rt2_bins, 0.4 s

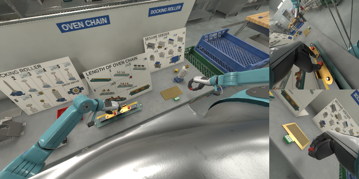R 255 -551 96, 0 -1 -100, 98 21 0, 10, tips 15 34 124, 24 61 125, 6 57 125. L 318 14 75, 0 0 -100, 0 100 0, 17, tips 15 -24 125, 15 -69 125, 6 -43 74. Base. Camera 98 -27 643, 49 -21 -85, -40 -92 0

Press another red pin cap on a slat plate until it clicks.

0 126 205 121 129 127 175 255 128 127 128 128 128 128 128 129 129 128 132 116 128 128 128 238 129 121 128 128 134 128 128 128 128 128 128 128
